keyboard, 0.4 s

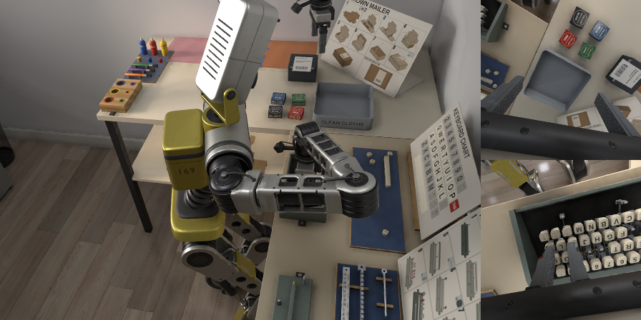R 132 979 900, 0 100 0, 21 0 98, 20. L 216 735 1344, 0 100 0, -8 0 100, 110. Base. Camera 1051, -5 69 72, 100 7 0

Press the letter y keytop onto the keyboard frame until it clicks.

R> d57 r11 s36 e7 x1
